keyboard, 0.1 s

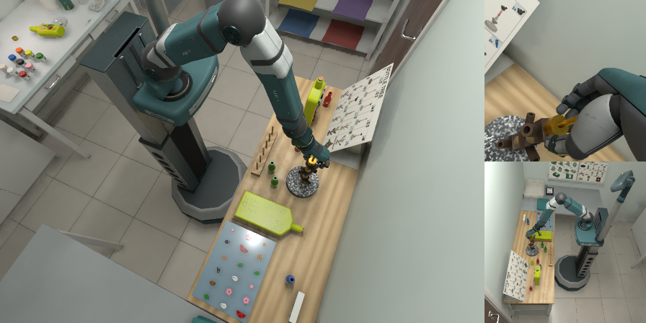R 217 903 395, -7 100 4, 91 8 -40, 32, tips 15 23 124, 21 70 126, 4 70 125. Base. Camera 1163, -5 91 40, 100 6 0

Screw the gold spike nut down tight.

> k4 q7 j1 x1
